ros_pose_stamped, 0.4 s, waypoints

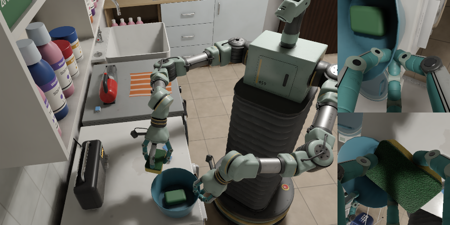R 681 -206 162, 41 13 -90, -80 -43 -42, 57, tips 0 -33 147, 34 18 147, -34 18 147. L 651 -11 81, 17 -42 -89, -97 9 -23, 1, tips 0 7 147, 9 -6 147, -7 -3 146. Camera 1115 270 976, -56 -50 -66, -63 78 -5
right_pose: {position: {x: 0.6806, y: -0.2059, z: 0.1620}, orientation: {x: -0.834, y: 0.506, z: -0.146, w: 0.166}}
right_gripper: {position: 0.0571}
right_thumb: {thumb_x: 0.0000, thumb_y: -0.0330, thumb_z: 0.1466}
right_index: {index_x: 0.0336, index_y: 0.0178, index_z: 0.1469}
right_middle: {middle_x: -0.0344, middle_y: 0.0176, middle_z: 0.1470}
left_pose: {position: {x: 0.6512, y: -0.0107, z: 0.0812}, orientation: {x: 0.636, y: -0.735, z: 0.220, w: 0.076}}
left_gripper: {position: 0.0006}
left_thumb: {thumb_x: 0.0000, thumb_y: 0.0073, thumb_z: 0.1466}
left_index: {index_x: 0.0085, index_y: -0.0056, index_z: 0.1474}
left_middle: {middle_x: -0.0068, middle_y: -0.0028, middle_z: 0.1459}

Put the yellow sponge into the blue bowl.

right_pose: {position: {x: 0.6976, y: -0.0998, z: 0.1473}, orientation: {x: -0.907, y: 0.361, z: -0.091, w: 0.195}}
right_gripper: {position: 0.0420}
right_thumb: {thumb_x: 0.0000, thumb_y: -0.0329, thumb_z: 0.1466}
right_index: {index_x: 0.0297, index_y: 0.0172, index_z: 0.1466}
right_middle: {middle_x: -0.0298, middle_y: 0.0169, middle_z: 0.1460}
left_pose: {position: {x: 0.6512, y: -0.0107, z: 0.0815}, orientation: {x: 0.636, y: -0.735, z: 0.221, w: 0.077}}
left_gripper: {position: 0.0000}
left_thumb: {thumb_x: 0.0000, thumb_y: 0.0000, thumb_z: 0.1430}
left_index: {index_x: -0.0046, index_y: 0.0032, index_z: 0.1393}
left_middle: {middle_x: 0.0028, middle_y: 0.0013, middle_z: 0.1405}
